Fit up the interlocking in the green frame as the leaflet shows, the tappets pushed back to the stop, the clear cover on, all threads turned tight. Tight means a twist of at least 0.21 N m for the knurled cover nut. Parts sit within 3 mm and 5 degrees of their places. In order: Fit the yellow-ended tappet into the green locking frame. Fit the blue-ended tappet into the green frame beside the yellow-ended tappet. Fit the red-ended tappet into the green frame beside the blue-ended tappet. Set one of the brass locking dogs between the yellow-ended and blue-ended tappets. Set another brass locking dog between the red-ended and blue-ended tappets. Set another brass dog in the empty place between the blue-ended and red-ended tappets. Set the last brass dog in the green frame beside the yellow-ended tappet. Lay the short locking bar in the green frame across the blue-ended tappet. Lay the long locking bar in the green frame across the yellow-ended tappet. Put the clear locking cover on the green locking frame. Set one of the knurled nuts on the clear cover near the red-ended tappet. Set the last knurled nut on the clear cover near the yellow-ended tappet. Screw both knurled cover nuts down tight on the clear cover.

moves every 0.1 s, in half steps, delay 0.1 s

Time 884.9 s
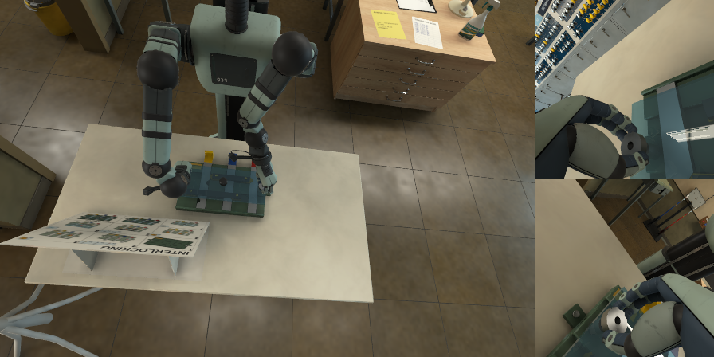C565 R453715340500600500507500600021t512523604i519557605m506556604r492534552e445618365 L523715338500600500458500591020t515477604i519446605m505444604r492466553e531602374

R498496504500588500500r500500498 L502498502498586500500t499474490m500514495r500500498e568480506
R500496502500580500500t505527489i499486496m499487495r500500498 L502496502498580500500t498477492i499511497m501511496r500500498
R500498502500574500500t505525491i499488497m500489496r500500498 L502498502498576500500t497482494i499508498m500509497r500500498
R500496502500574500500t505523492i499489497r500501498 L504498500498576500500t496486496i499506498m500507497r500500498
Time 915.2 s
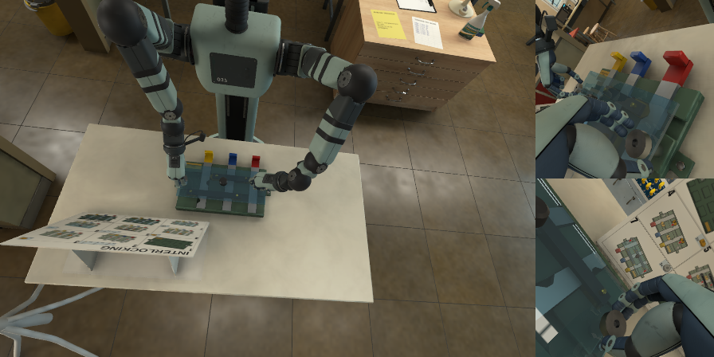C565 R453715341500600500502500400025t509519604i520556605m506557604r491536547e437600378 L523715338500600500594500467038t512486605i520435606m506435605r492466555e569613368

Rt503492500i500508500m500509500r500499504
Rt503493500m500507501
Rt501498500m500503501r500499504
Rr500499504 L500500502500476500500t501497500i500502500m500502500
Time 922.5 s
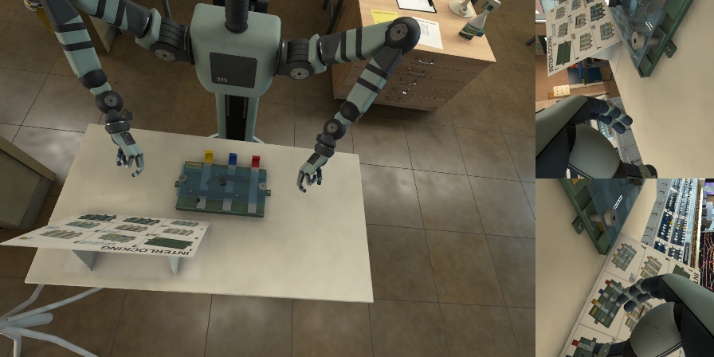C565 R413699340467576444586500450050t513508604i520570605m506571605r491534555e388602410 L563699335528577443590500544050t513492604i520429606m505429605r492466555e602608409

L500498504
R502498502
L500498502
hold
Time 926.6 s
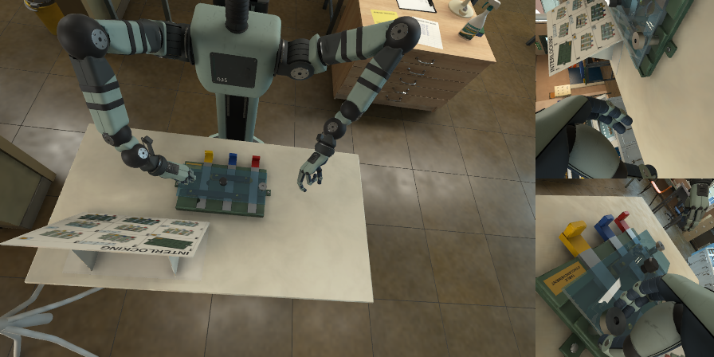C565 R453715341500600500600500501030t513518604i520560605m505560605r491534555e413610375 L563699336528576442590500544050t513492604i520429606m505429605r492466555e603608409

Rt500504500i500495500m500495500
Rt500504500i500501500m500495500
Rt500501500i500499500m501500500
Rt501512497i499493498m500496498r500500499
Rt502521493i499488496m499492496r500500497
Rt502522493i498487497m499490496
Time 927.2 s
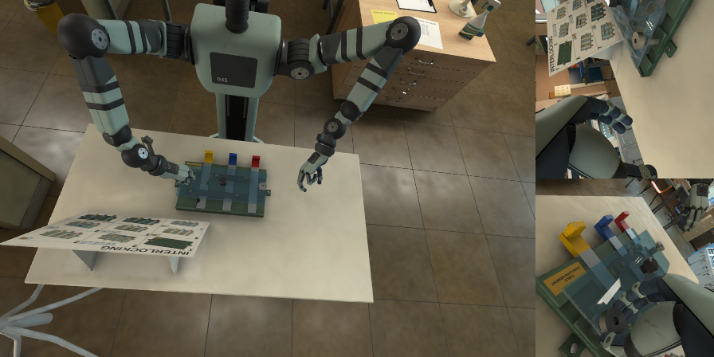C565 R453715341500600500600500501023t513521604i520557605m506557605r491534555e413610375 L563699336528576442590500544050t513492604i520429606m505429605r492466555e603608409

Rm499490496
Ri498487497r500500498
Rr500500498
R500498502500502498500t504524491i498486495m500489496r500500498
Rt504521493i498488496m500491497r500500498
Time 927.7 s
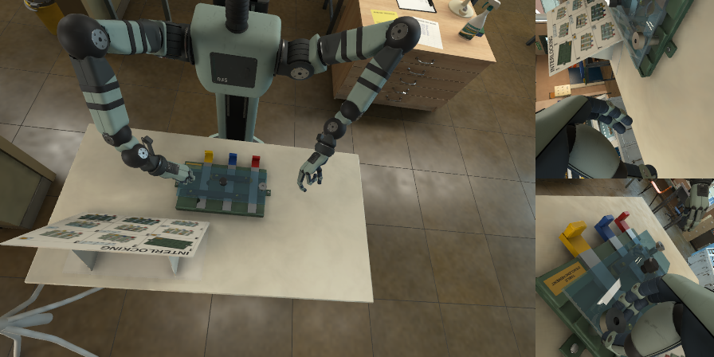C565 R453715341500600500600500501021t511522604i520556606m504555604r491534551e413610375 L563699336528576442590500544050t513492604i520429606m505429605r492466555e603608409

Rt504523492i498487496m500490496r500501498
Rt505525490i498486495m500489495r500501498
Rt505528489i498484495m500487495r500501498
Rt506529487i498484494m500487494r500501498
R500498502t506529488
Rr500501499
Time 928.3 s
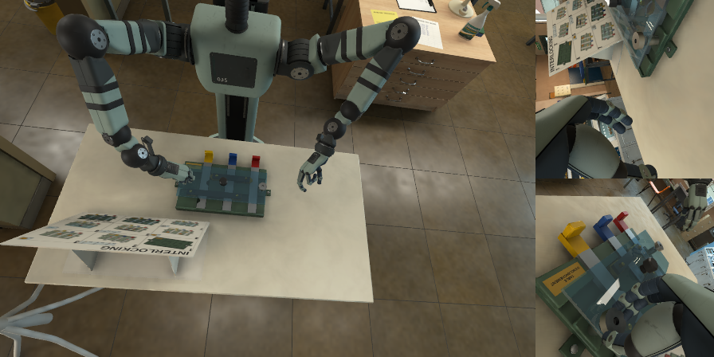C565 R453715341501600500600499500020t511523604i520556605m505555605r491536547e413610375 L563699336528576442590500544050t513492604i520429606m505429605r492466555e603608409

hold
R500498502
hold
R500498502498508500500
R500498502498520502500
R500498502498530502500
R500498502500534500500
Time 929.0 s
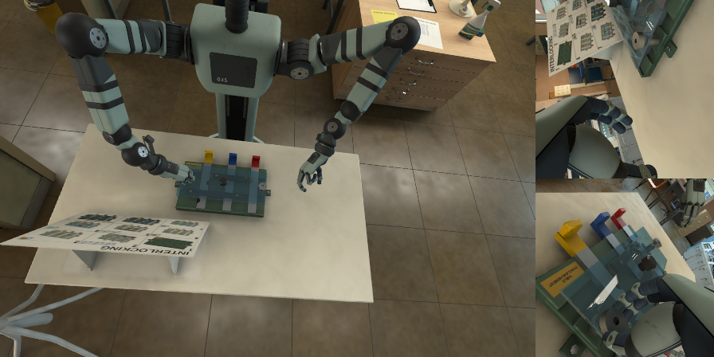C565 R453715341500600500600500494020t511522604i520556605m505555604r491536547e413610375 L563699336528576442590500544050t513492604i520429606m505429605r492466555e603608409

R500498500500536500500t509530488
R498498500500536500500
R498498500498530500500t513530488i497485495m499486494
R500498500498522500500
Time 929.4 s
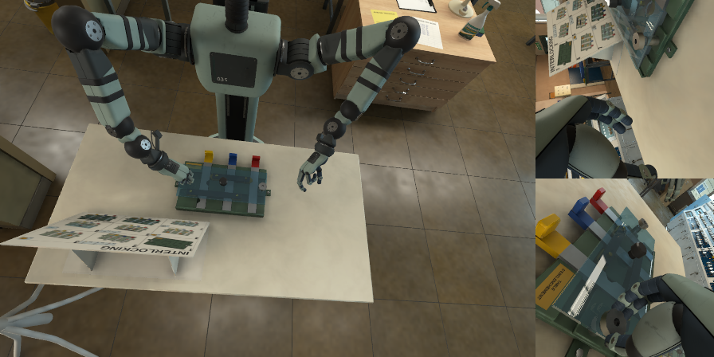C565 R453715341500600500594500467020t507523604i521555605m505556605r491536547e411608378 L563699336528576442590500544050t513492604i520429606m505429605r492466555e603608409

R500500502500496500500
Rt515530487
hold
hold
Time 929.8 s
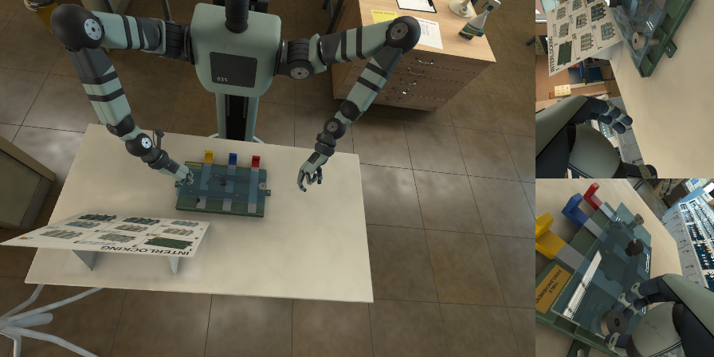C565 R453715341500600500594500467020t508522604i520555605m505556605r491536547e411608378 L563699336528576442590500544050t513492604i520429606m505429605r492466555e603608409

hold
R500498502t511522492i498489496m500490496
R500496502t503507499i499497499m500497499
Rt500499500i500501500m500501500
R498492502
R494472502498502500500
R484450502494502502500t501501500i500501500
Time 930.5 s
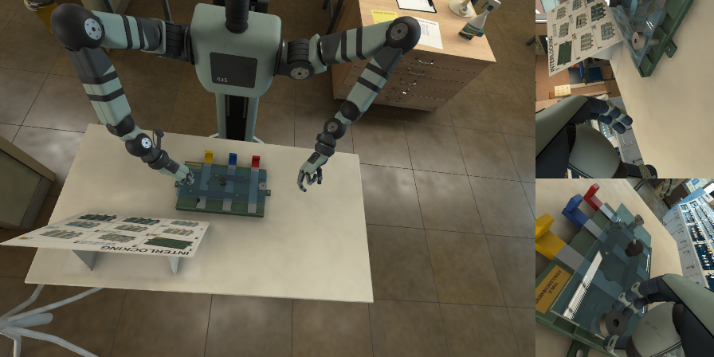C565 R453715341500600500594500467024t507520604i521557605m505557605r491536547e411607378 L563699336528576442590500544050t513492604i520429606m505429605r492466555e603608409

R450438505480506509500t501497500i500503500m500503500r500500501
R416436506466510513500t503494500i500507500m500507500r500499504
R396450507452514519500t503491500i500509500m500510500r500498505
R388472507445516523500t503490500i499511500m500512500r500498506
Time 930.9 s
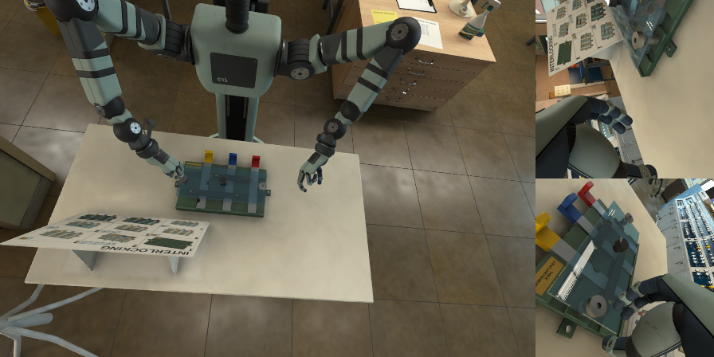C565 R441702341492598482592500462031t509517604i521561605m505561605r491536549e405596396 L563699336528576442590500544050t513492604i520429606m505429605r492466555e603608409

R392490507445516525500t502492500
R402500505451514525500m500504500r500499503
R424504504464512519500t501498500r500500502e455524525
R446502503476508513500e478516507
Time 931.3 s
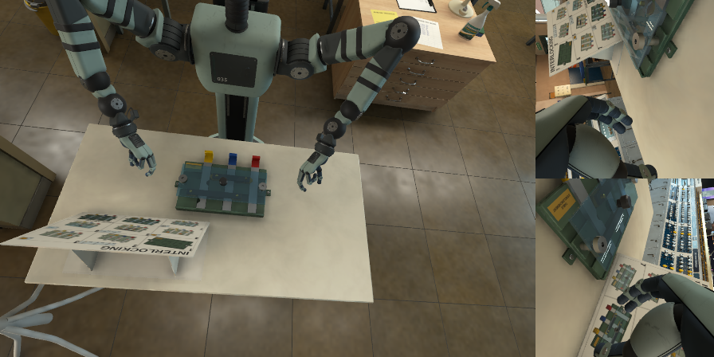C565 R418699341472582450587500452050t512508604i520570605m505571605r491534554e393599406 L563699336528576442590500544050t513492604i520429606m505429605r492466555e603609409

R472500503488504508500
hold
hold
hold
